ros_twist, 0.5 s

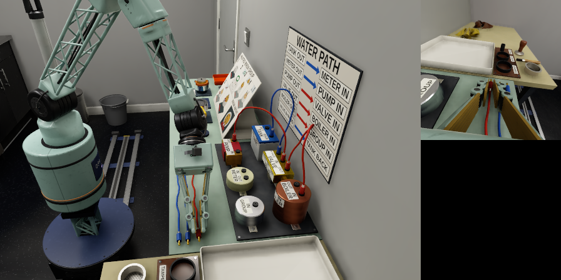R 585 -610 36, -1 -82 -58, -100 1 0, 13. Camera 554 -1172 701, 10 83 -55, 99 -12 0

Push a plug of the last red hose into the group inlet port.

twist: {linear: {x: 0.010, y: -0.001, z: 0.056}, angular: {x: 0.27, y: -0.13, z: -0.34}}
gripper: {position: 0.000}
